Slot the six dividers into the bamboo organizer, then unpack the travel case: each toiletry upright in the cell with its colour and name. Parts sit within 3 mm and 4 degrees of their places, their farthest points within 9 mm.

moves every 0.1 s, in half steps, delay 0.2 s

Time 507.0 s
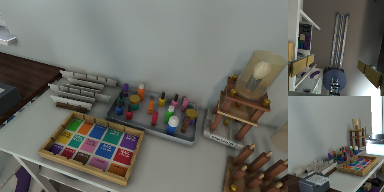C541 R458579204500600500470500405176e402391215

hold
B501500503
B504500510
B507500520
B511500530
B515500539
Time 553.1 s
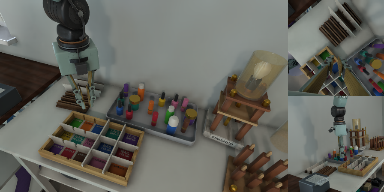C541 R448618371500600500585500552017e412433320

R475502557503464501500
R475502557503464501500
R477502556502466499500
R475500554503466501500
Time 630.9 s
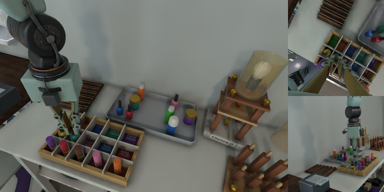C541 R443623339501600500600499510014e417427308

R500502500
hold
hold
hold
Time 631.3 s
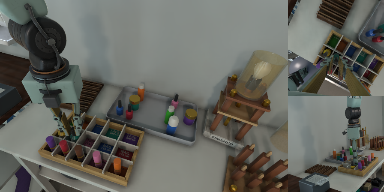C541 R443624339501600500600499510023e417428309

R500476500
R501448502
R508418505
R522412512501502502500
R553440527501506502500
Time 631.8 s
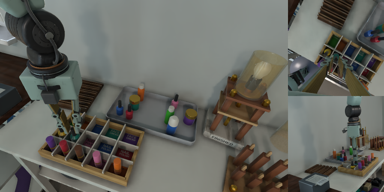C541 R443616339501600501600499510023e412421302

R584478545503508501500
R600504555501510502500
R600504552503512501504
R601508556506512498500
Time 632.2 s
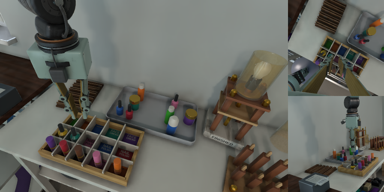C541 R457606347500600502600500505023e416422300

R600508555506510498500
R600506555507510496500
R601506553507512496500
R599506553507512496500
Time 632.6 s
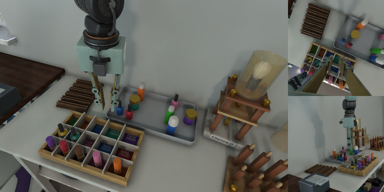C541 R478606358499600504600501497027e428431304

R601508553507512496500
R600508555507510496500
R600508555507510496500
R601508553507512496500
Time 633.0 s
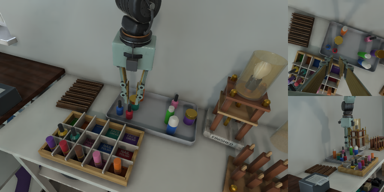C541 R500607370499600507599501489027e439442308

R601508553508512495500
R600510555508512495500
R600510555506510494500
R601514556506510494500
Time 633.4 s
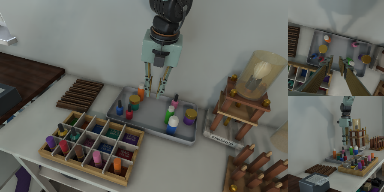C541 R521608381500600509598502481027e450456312

R597516554508512495500
R578520543508510495500
R553520530506506494500
R527516516
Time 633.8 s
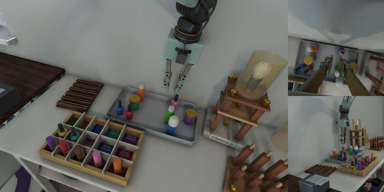C541 R542611393501599511596502473027e460474317

R510512505
hold
R500502500
hold
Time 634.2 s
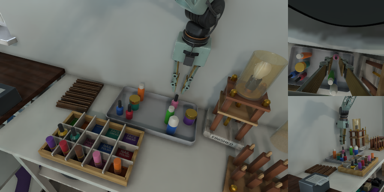C541 R547614396503599512596501472027e462478318

hold
R500522500
R500542500
R501552502
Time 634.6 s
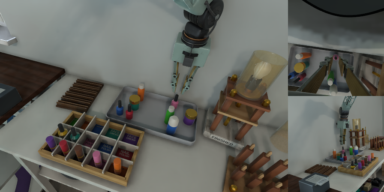C541 R547614396504599513596500471027e462477318

R500544500
R500532500
R500520500
hold
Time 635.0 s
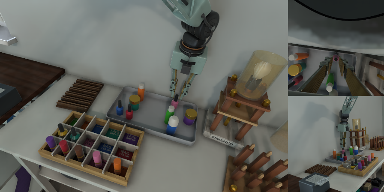C541 R547624396504599513596500471027e464483320

hold
R500500500
R500500500500500500481
hold
hold
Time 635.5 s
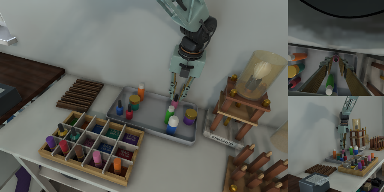C541 R547626396504599513596500471027e464483320

hold
hold
hold
hold
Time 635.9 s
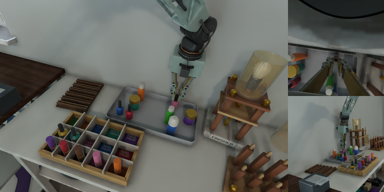C541 R547626396504599513596500471014e464483320

hold
R494480494
R482462488
R456452469
R432460454500498500500
R416466445499496503500
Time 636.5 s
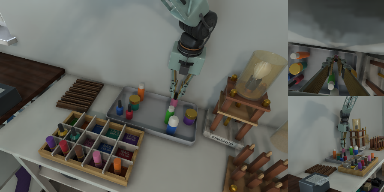C541 R543620392505599514596499471014e460474317

R415472443498496504500
R415484443496496505500
R413484442496496505500
R413486442496496505500
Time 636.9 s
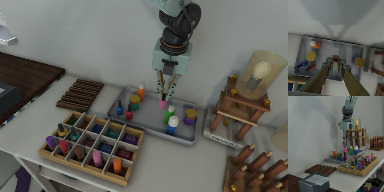C541 R527614382506599516596498473014e452458311

R413490442496494505500
R415492443
R414492441496496505500
R411494441496496505500
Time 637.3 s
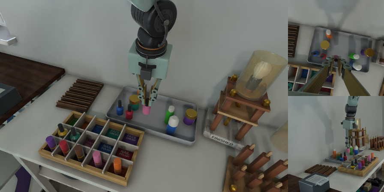C541 R505611367506599516597498477014e440440303

R413494442496496505500
R415496443496496505500
R414494441496496505500
R413496442498496504500
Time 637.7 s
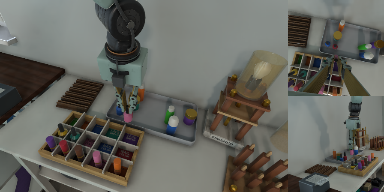C541 R486610354505599515598498479014e431429297

R413496442498496504500
R414500444496496505500
R417502446496496505500
R434508457498496504500
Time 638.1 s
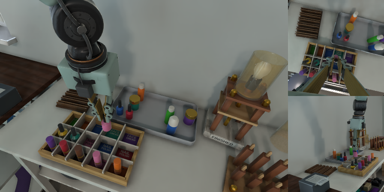C541 R467609341505599515598498482014e422421292

R456512469
R479514485
R493510497
hold
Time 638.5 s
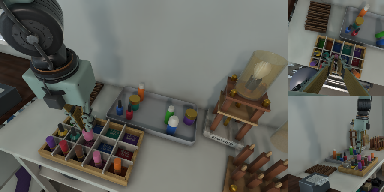C541 R456611334504599515599499483014e419419291

R503502501
hold
R500500500
R500502500
